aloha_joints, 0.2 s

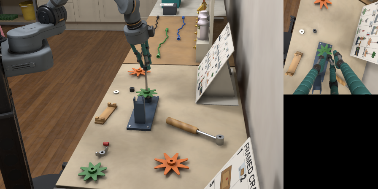R joints -31 77 36 98 12 50 -17, 545 -159 194, 27 14 -95, 83 46 31, 28. Torso joints 824. Base. Camera 43 -1511 792, 29 84 -46, 94 -35 -4
[-0.544, 1.350, 0.630, 1.715, 0.214, 0.875, -0.293, 0.22, 0.824, 0.000, 0.000, 0.000]

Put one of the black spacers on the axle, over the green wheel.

[-0.527, 1.224, 0.681, 1.655, -0.010, 0.868, -0.010, 0.20, 0.824, 0.000, 0.000, 0.000]
